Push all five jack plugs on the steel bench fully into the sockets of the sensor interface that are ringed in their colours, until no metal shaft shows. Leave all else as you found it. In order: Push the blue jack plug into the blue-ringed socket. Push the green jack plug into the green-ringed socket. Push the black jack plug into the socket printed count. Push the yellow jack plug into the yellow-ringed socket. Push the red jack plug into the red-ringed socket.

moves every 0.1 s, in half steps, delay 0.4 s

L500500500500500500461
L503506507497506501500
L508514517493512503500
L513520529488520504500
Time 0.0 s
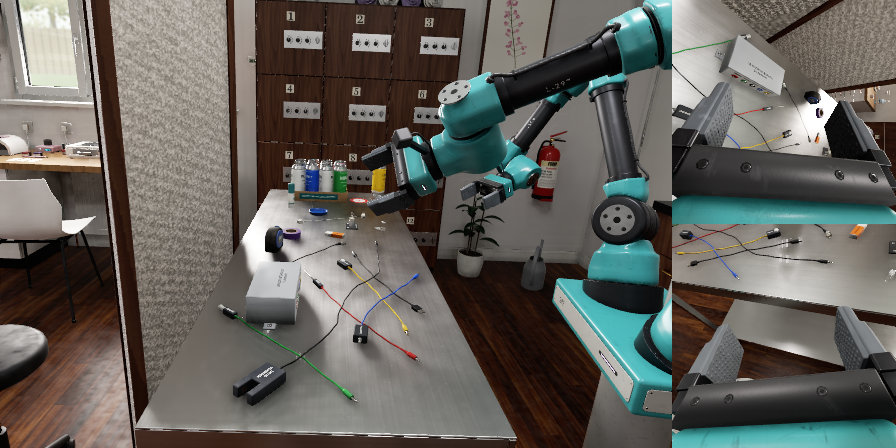C517 R607581581415538464461500592094 L516545452416547528492438578094

L517526538487528506500
L518532539484530507500
L520532540484530507500
L522532541486532508500
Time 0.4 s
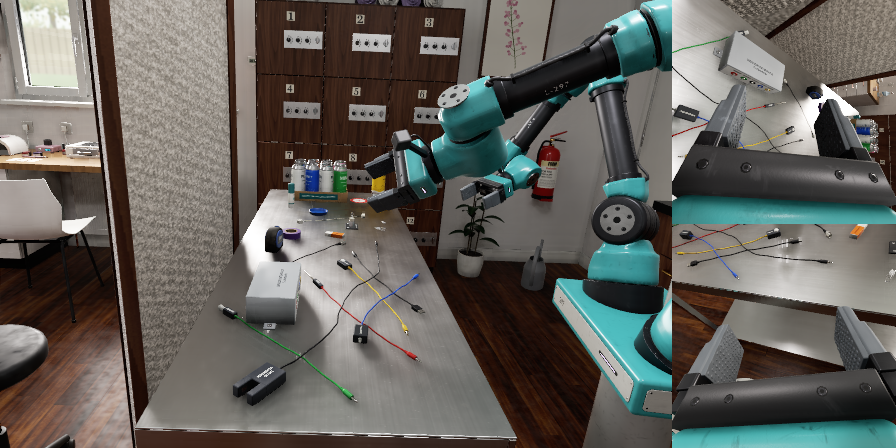C517 R607581581415538464461500592094 L518547454417546532498441581065

L522534541486534508500
L520534540487532506500
L520532540487532506500
L522532541489534507500
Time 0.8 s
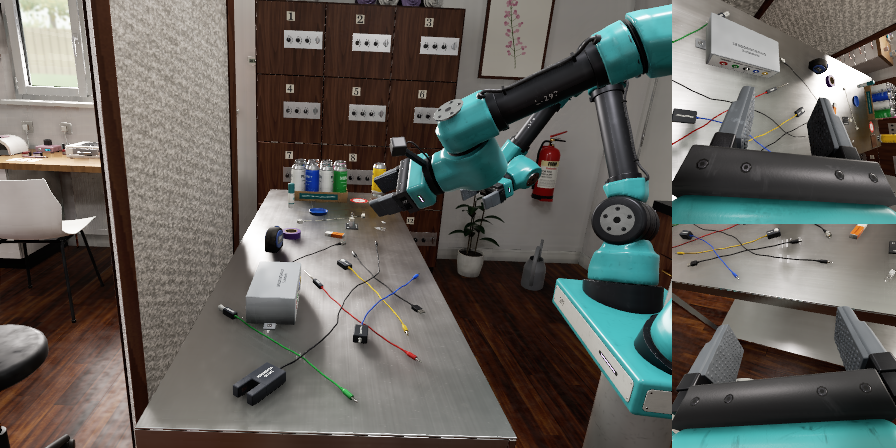C517 R607581581415538464461500592094 L522553463423546545520451585055

L522534541489534507500
L520534540489532507500
L520532540489532507500
L523532540489534507500
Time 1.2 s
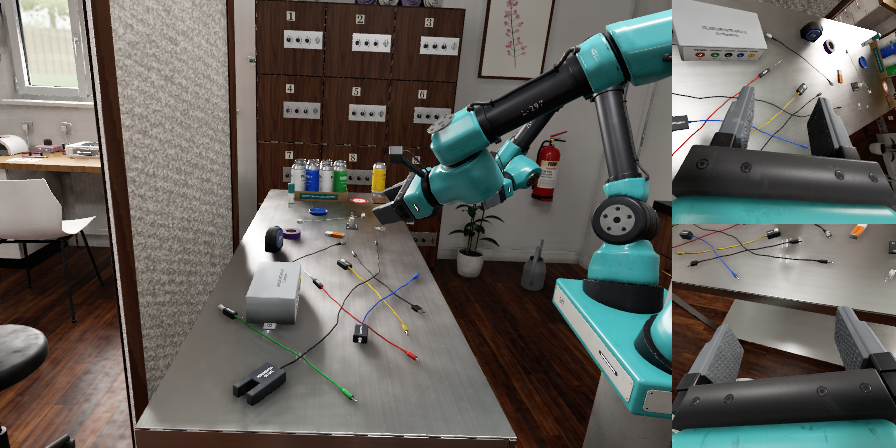C517 R607581581415538464461500592094 L527560472434547558544461581055

L523532540490534508500
L521532539491534506500
L521532539491534506500
L521532539493534508500
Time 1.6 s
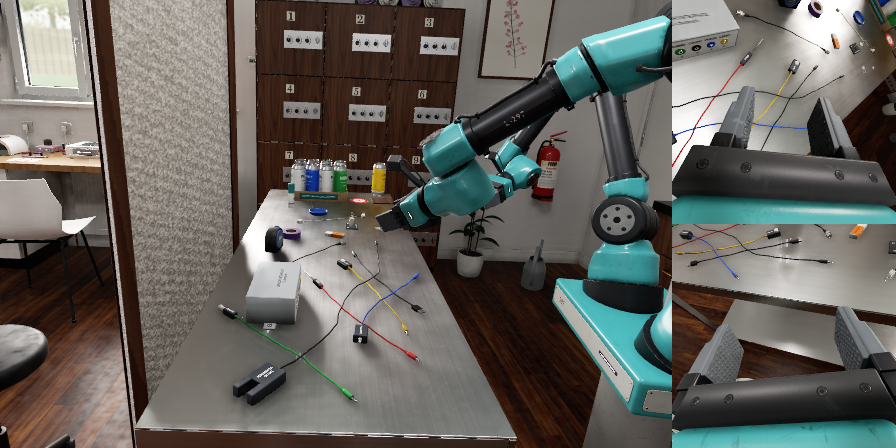C517 R607581581415538464461500592094 L532568481447549569565471570055

L521530539493534508500
L522530537493534508500
L522532537491536506500
L520532536493534508500
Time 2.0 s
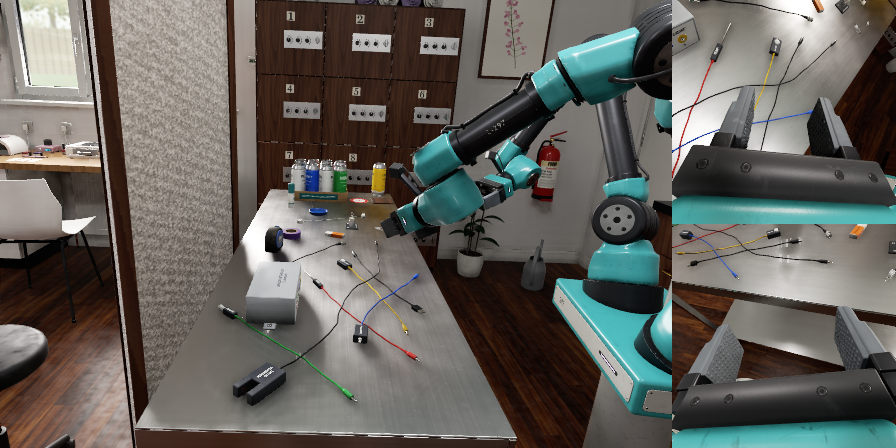C517 R607581581415538464462500592094 L537575489464551578583479552055

L522532537493534508500
L523534535494534506500
L523534535494534506500
L521534534494536506500
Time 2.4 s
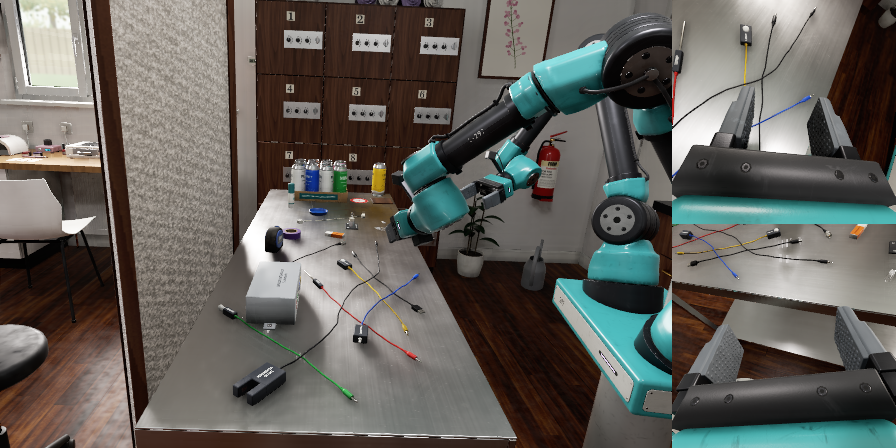C517 R607581581415538464462500592094 L542581497482554582595487529055

L521534534494536506500
L520536533496534507500
L521538534496534507500
L521540534496534507500
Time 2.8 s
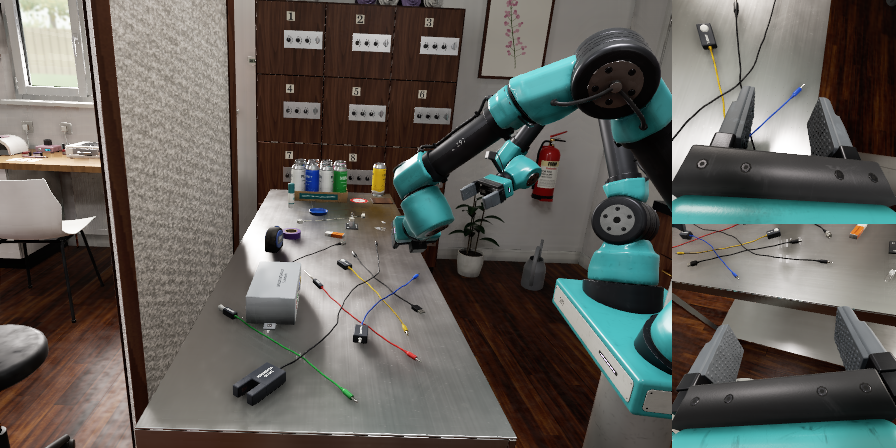C517 R607581581415538464462500592094 L547589505501557582600493504055

L521544531494534506500
L517544527495528504500
L512540519498520503500
L505528510499512502500
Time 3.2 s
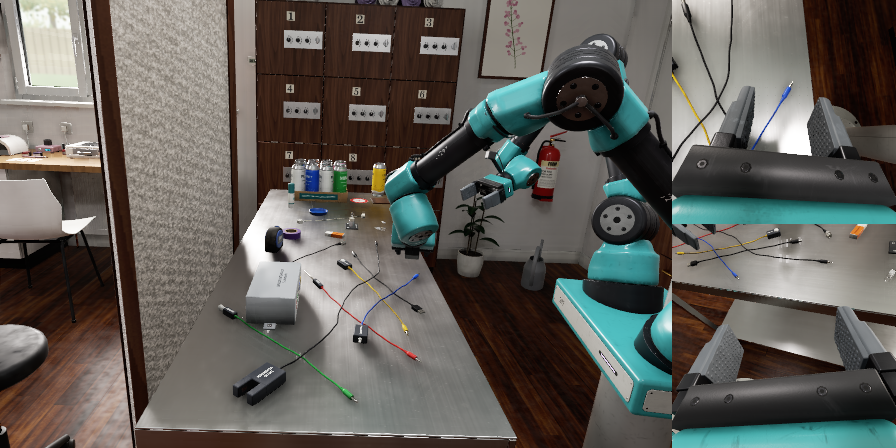C517 R607581581415538465462500592094 L552597512519561577597498478055

L502512504
hold
hold
L501502503500500500463
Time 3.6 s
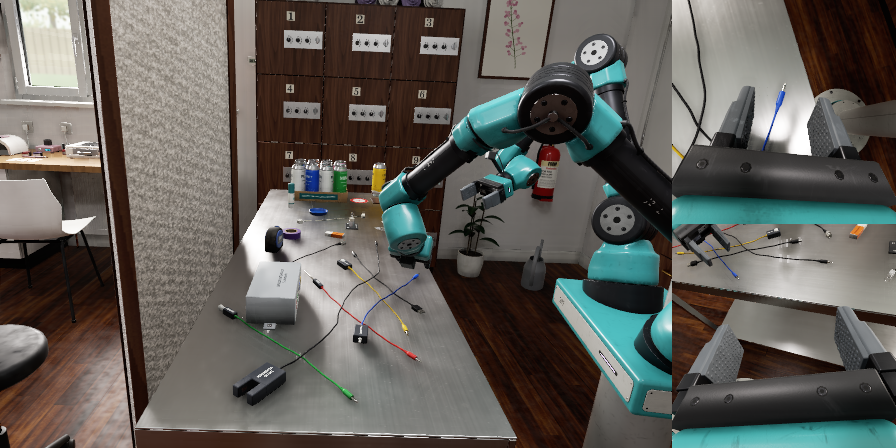C517 R607581581415538464462500592094 L555606517531563571592500460055

L503514511500506500500
L506528518500512500500
L506534518500510500500
L503530511502506501500
L501528505
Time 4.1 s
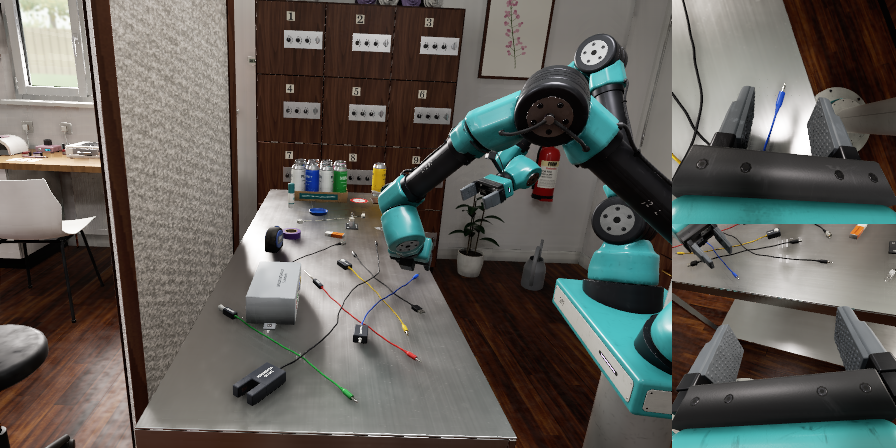C517 R607581581415538464461500592094 L555607517532563570591500459055

L502524501
L500514500
L500506500
hold
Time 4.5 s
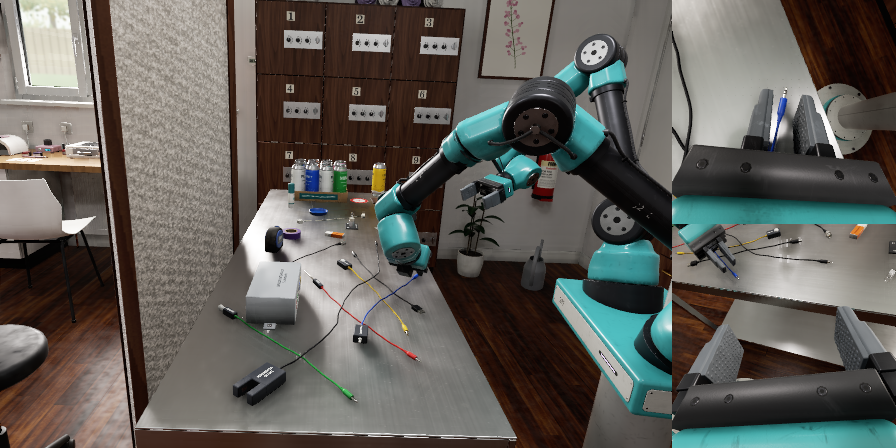C517 R607581581415538464461500592094 L556613521537563568588500453019

L500502500499500502482
hold
L500502500500500500500
hold
hold
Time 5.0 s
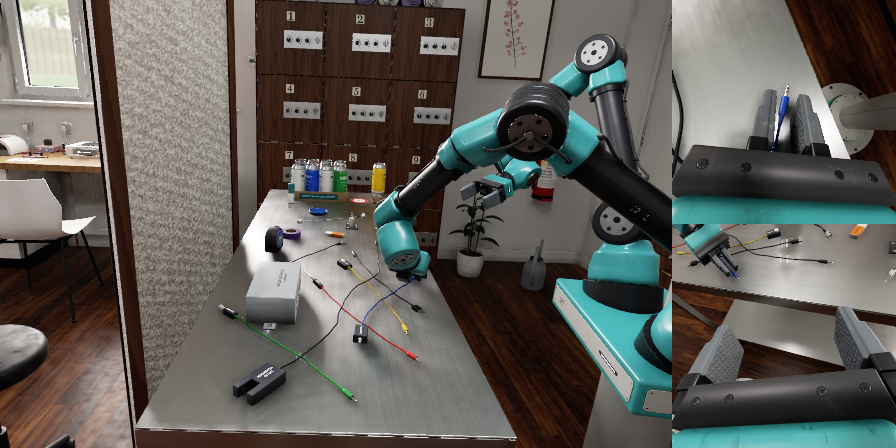C517 R607581581415538464461500592094 L557616521537563568588500452018

hold
hold
hold
L496474495
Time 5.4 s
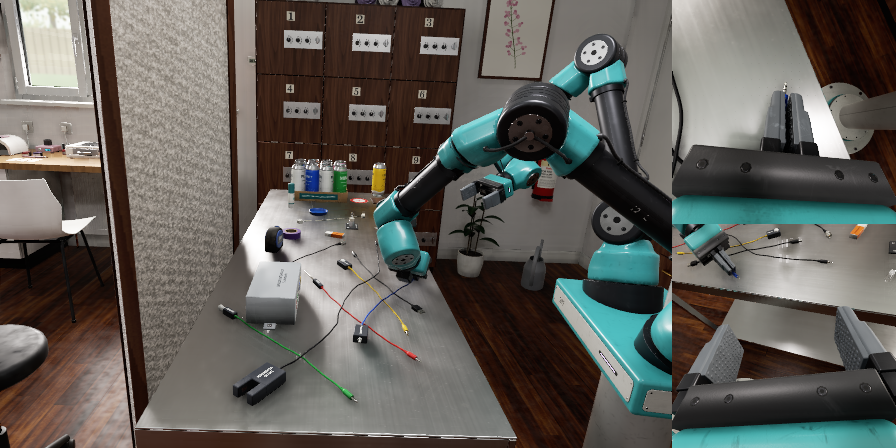C517 R607581581415538464461500592094 L557616521537563568588500452004

L489446491500496500500
L481430486499484502500
L474430482498474503500
L471446482499468506500
L469464486500464504500
L467474485500462504500
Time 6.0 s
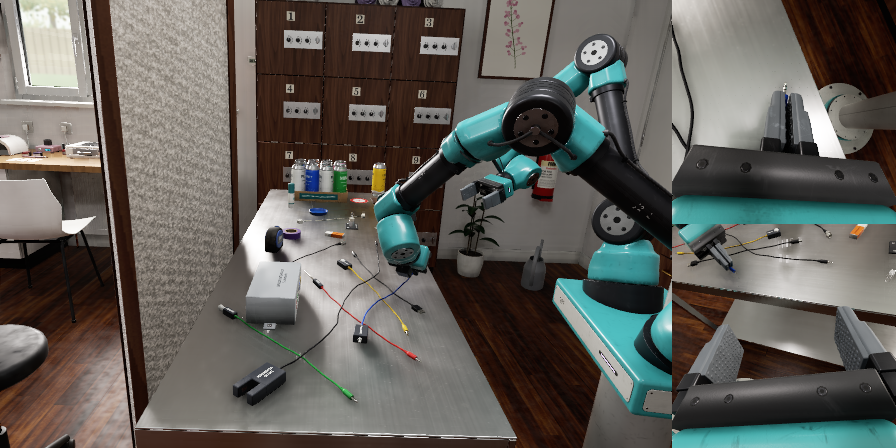C517 R607581581415538464461500592094 L555611520536563569588500453004

L468476483500462504500
L468480483500464504500
L468480483499464502500
L468482483499462502500
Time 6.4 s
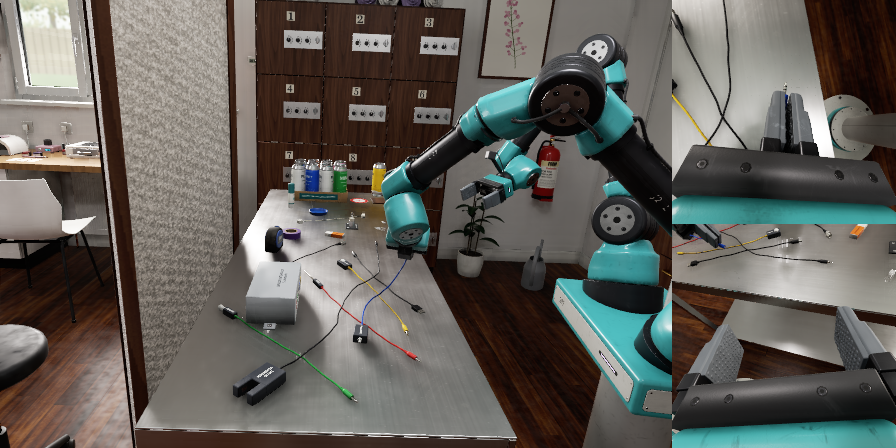C517 R607581581415538464461500592094 L549599516517565574597503475004

L469484481501462503500
L468488480502464501500
L468488480500464500500
L468490480500462500500
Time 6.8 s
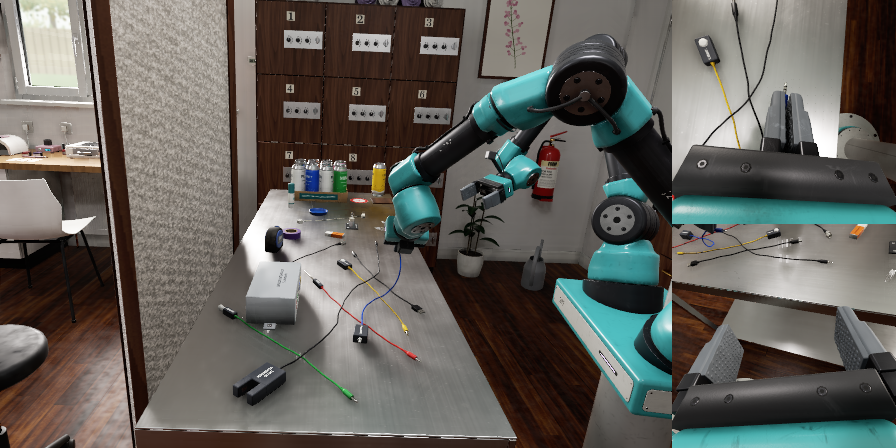C517 R607581581415538464461500592094 L542594513495565575600505503004

L469494481500462500500
L468496480500464500500
L469496479502464501500
L469500479502462501500
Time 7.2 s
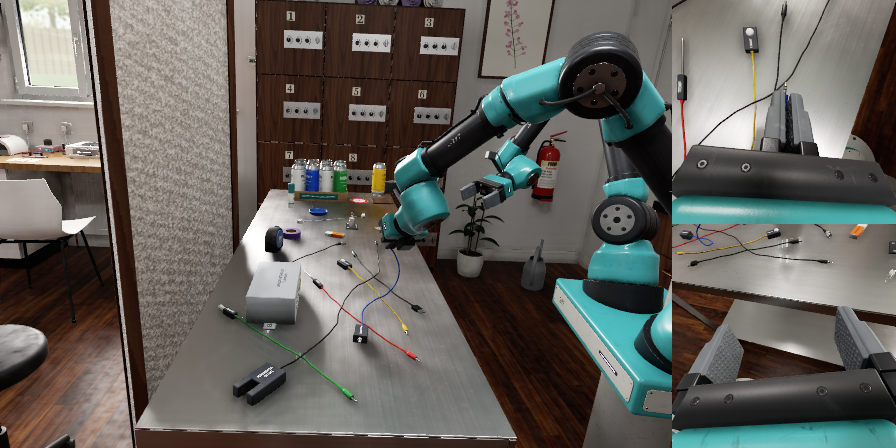C517 R607581581415538464461500592094 L535591509473565571595506530004

L469504479501464498500
L469506479501464498500
L469506479501464498500
L469510479503462499500
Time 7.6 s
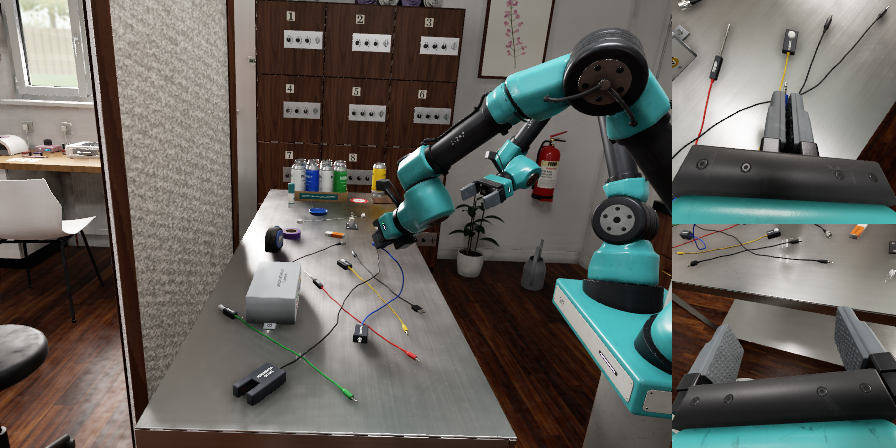C517 R607581581415538464461500592094 L528590505454565561583505556004

L470514477503462499500
L471516478500464500500
L471518475500464500500
L470522477503464499500
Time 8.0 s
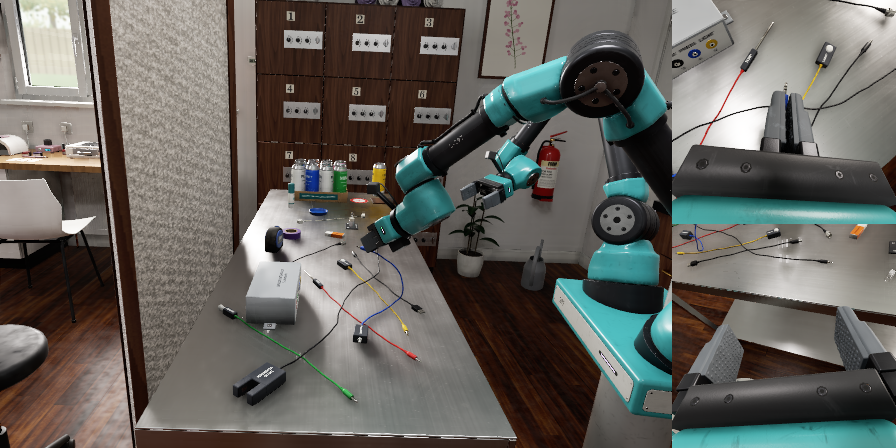C517 R607581581415538464461500592094 L521591500440564547564504576004

L470524477503462499500
L468528476502462501500
L465532476502464501500
L456540480502468501500
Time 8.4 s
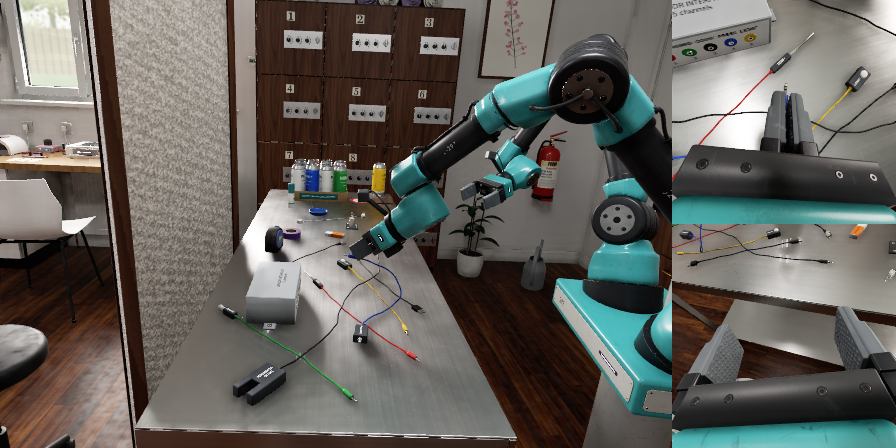C517 R607581581415538464461500592094 L514595495429564530541503591004

L449542483502474501500
L453540488502484501500
L462530493
L478518498499498502500
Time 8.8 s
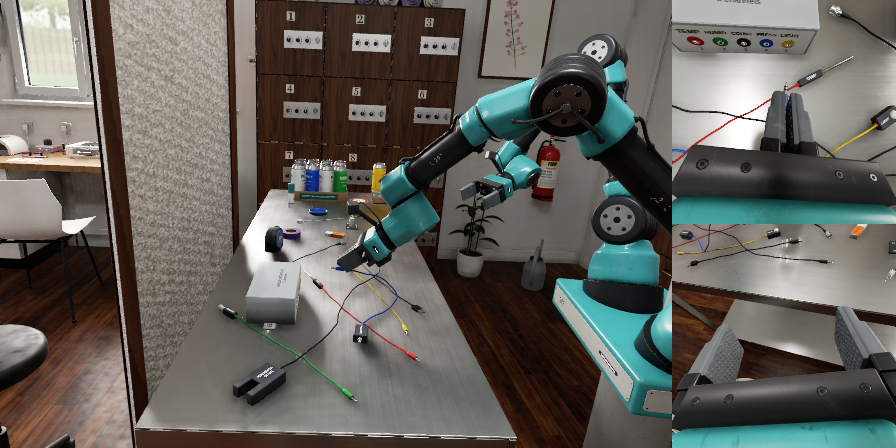C517 R607581581415538464462500592094 L507601490424564510514500599004

hold
hold
hold
L489500498501498498500
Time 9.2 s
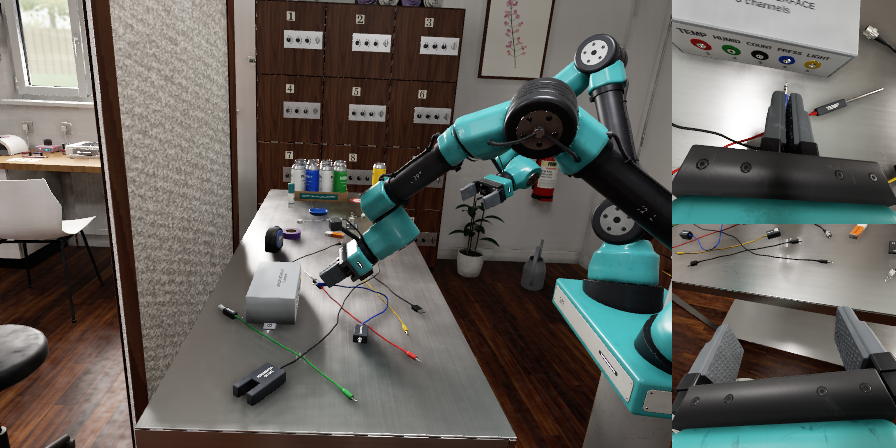C517 R607581581415538464462500592094 L497609487423564501501500600004

L479500499
L478500498
L481500500
L484500500
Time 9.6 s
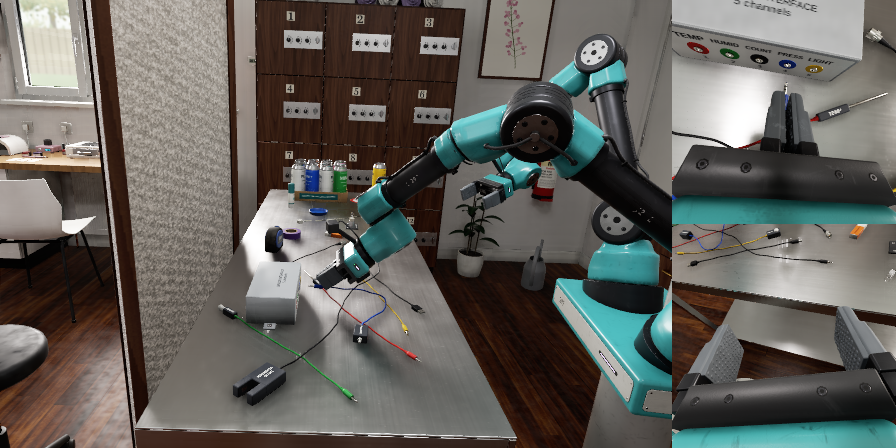C517 R607581581415538464461500592094 L496610488422563500500500600004

L482500499
L482500499
L479500499
L478498498
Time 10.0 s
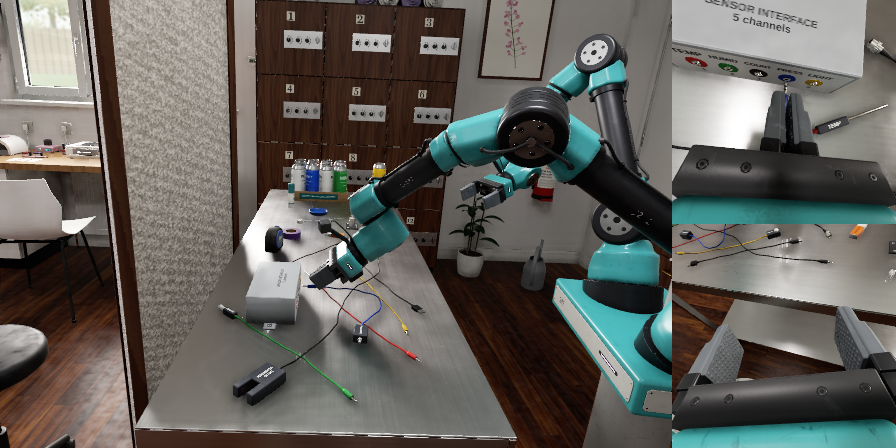C517 R607581581415538464461500592094 L491610487423564500499500600004

L476500497
L487500499
L498500499
L500500500
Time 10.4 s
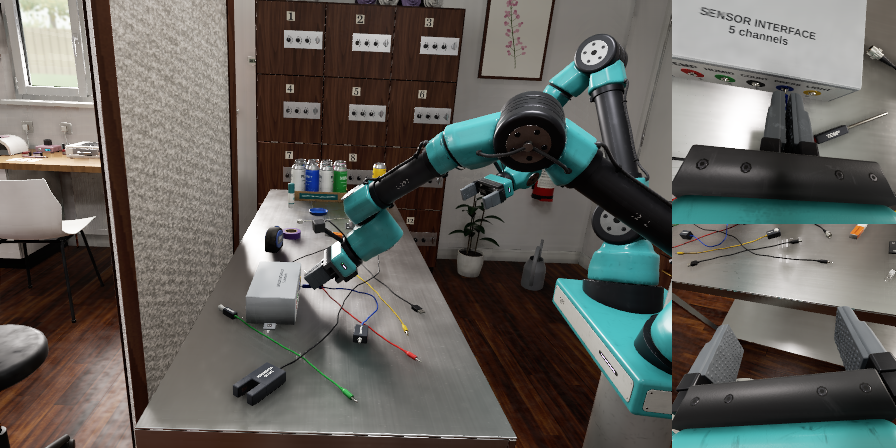C517 R607581581415538464461500592094 L489610488424565499499500600004

L500500500
hold
hold
L500500500500498500513
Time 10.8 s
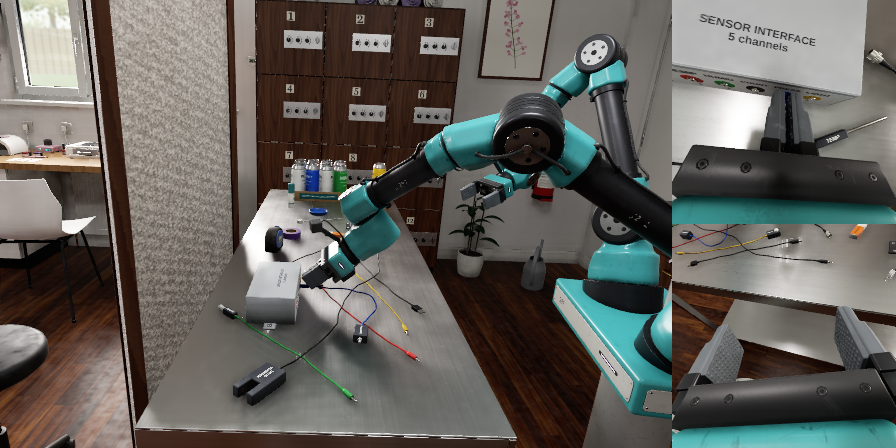C517 R607581581415538464461500592094 L488610487423564500499500600004

hold
hold
hold
L510490499
L525470497498498499500
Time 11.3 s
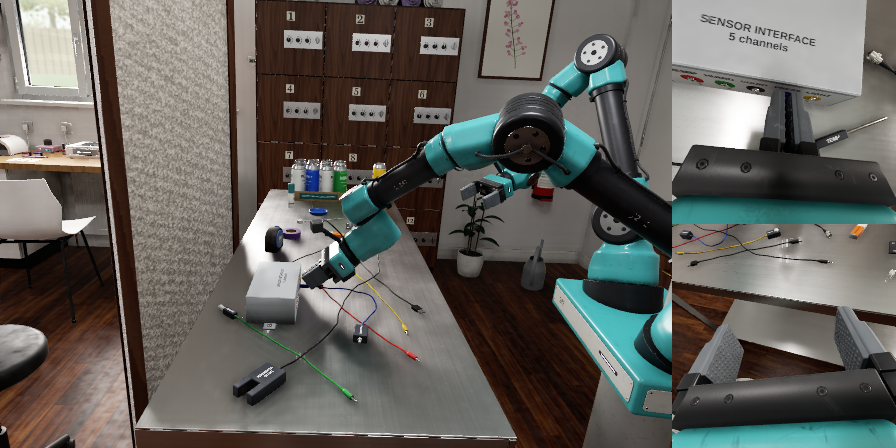C517 R607581581415538464461500592094 L488610487423564499499500600009

L537456485498490499529
L539458467501478498500
L531470453502468497500
L519484446502464497500
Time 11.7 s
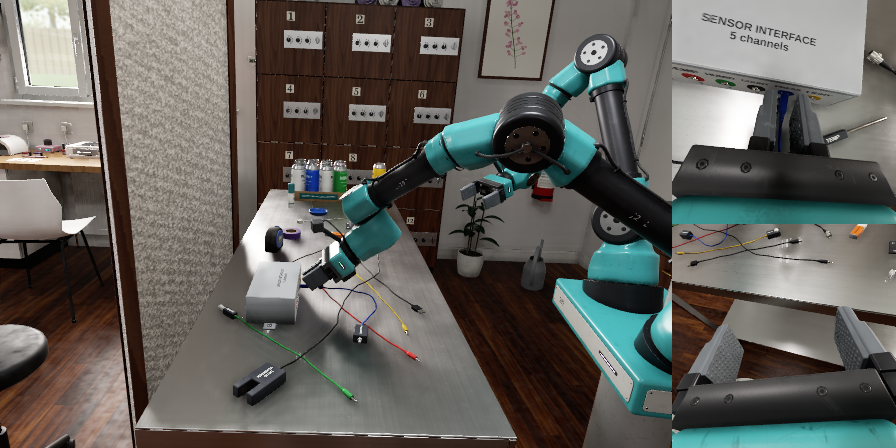C517 R607581581415538464461500592094 L488609487423564499498500600017

L509496447501464498500
L507500446499464497500
L506500448499464497500
L506500448500464500500
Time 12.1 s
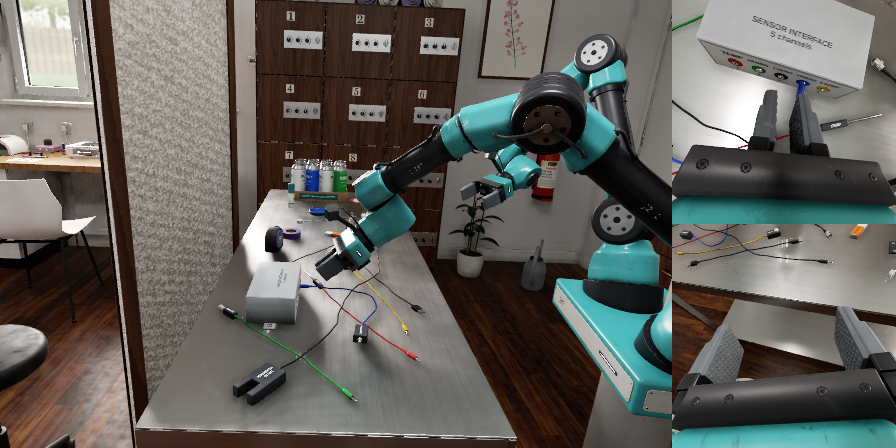C517 R607581581415538464461500592094 L496601481425565488484499599017

L508500449500464500500
L508500449499464497500
L508500449499464497500
L508500449500464500500
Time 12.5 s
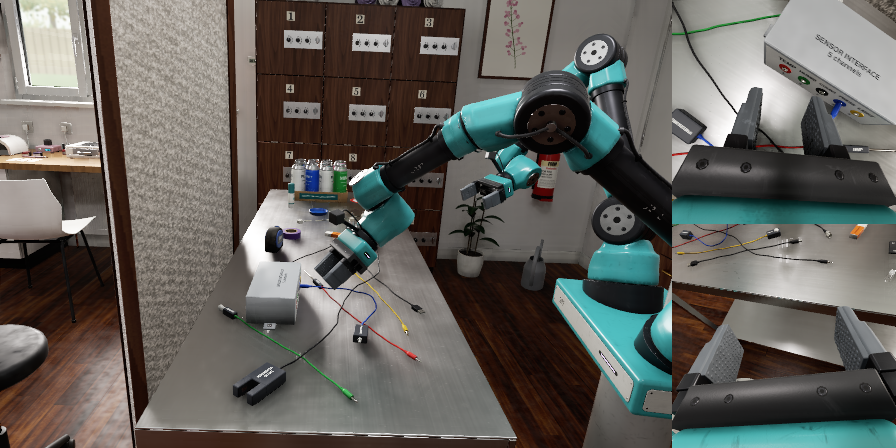C517 R607581581415538464461500592094 L497600469432566469458500591046

L510500450500464500500
L509500451498464499500
L509500451497464501500
L509498451497462501500
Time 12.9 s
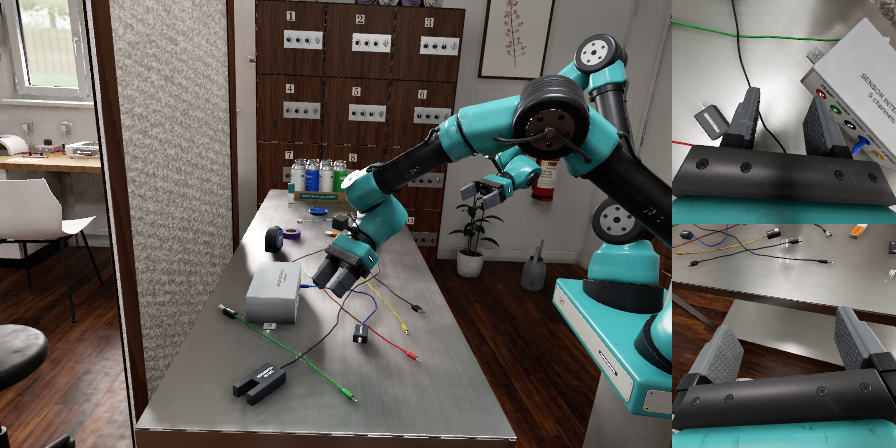C517 R607581581415538464461500592094 L499600457443567451435500576046

L509496454500464500500
L509500454500464500500
L510500452497464501500
L509500454497464501500
